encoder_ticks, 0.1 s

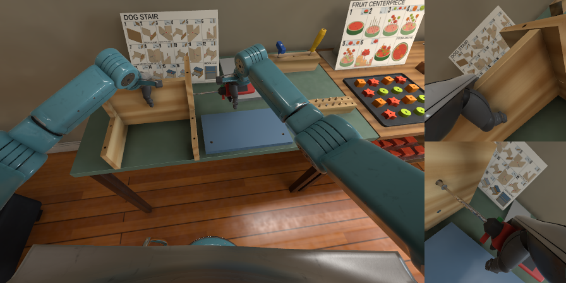R joints 63 1 -40 53 24 -74 24, 640 -66 897, -16 1 -99, 98 14 -16, 5, tips 6 18 125, 20 42 107, 5 34 97. L joints 58 35 -51 91 30 -77 50, 606 228 935, 3 0 -100, -99 -13 -3, 11, tips 15 -23 123, 21 -49 125, 5 -50 125. Torso joints 324. Base. Camera 132 0 1367, 56 1 -83, 2 -100 0
2770,2055,1593,2652,2320,1201,2323,5,6,18,125,20,42,107,5,34,97,2711,2447,1467,3087,2393,1167,2613,11,15,-23,123,21,-49,125,5,-50,125,324,0,0,2048

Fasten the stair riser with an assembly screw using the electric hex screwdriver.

2787,2032,1580,2623,2315,1193,2323,0,11,45,122,19,33,101,5,29,92,2709,2437,1457,3076,2391,1166,2613,0,20,-68,103,18,-20,106,5,-34,115,323,0,0,2048
